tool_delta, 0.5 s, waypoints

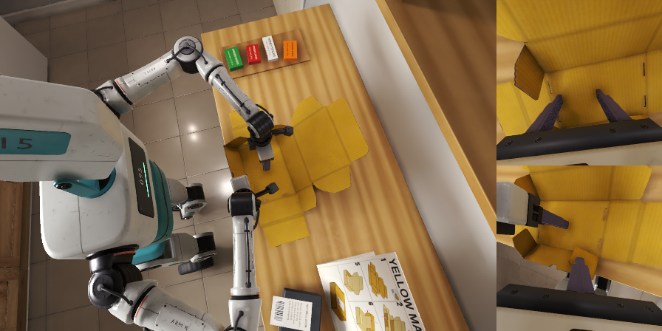R -74 924 217, -3 94 35, 26 34 -90, 0. L -19 977 364, 0 100 0, 23 0 -97, 84. Base. Camera 1852, -7 94 32, 100 8 0

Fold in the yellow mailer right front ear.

R491526473472496499500 L500500509499500501501
